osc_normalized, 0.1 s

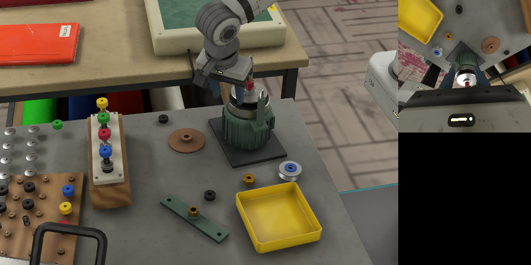R 633 139 232, -18 -22 -96, 78 -62 0, 47. Base. Camera 920 1184 1020, -16 -75 -64, -98 21 0

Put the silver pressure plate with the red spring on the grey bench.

[-0.095, -0.124, 0.087, -0.023, 0.054, -0.248, 0.15, 0.000, 0.000, 0.000]
